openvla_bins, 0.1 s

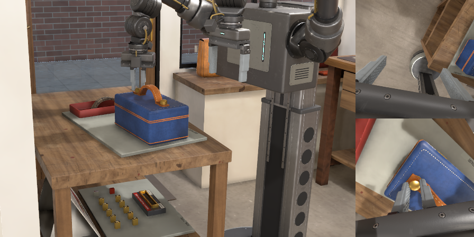R -137 -109 1787, -2 95 30, 99 6 -11, 21. L 133 -122 1381, -2 95 30, -59 -26 77, 110. Base. Camera 586, 2 -95 -30

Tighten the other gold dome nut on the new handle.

128 128 128 127 168 141 31 128 128 128 128 128 128 255 128 128 128
